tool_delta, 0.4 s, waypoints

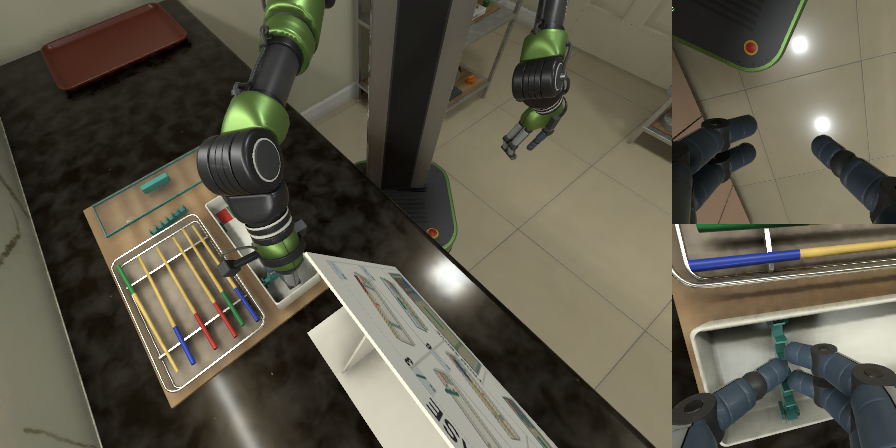R -132 520 218, -20 97 9, -58 -20 79, 0, tips 0 -6 143, 12 9 145, -12 9 145. L 440 664 593, 1 100 0, 95 -1 31, 40, tips 0 29 146, 12 -28 147, -12 -28 147. Base. Camera 773, -5 86 50, 100 6 0

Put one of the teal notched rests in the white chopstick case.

R499498508500500500500t500504499i500495498m500495498 L500500500500500500499t500500499i500500500m500500500 B500500500
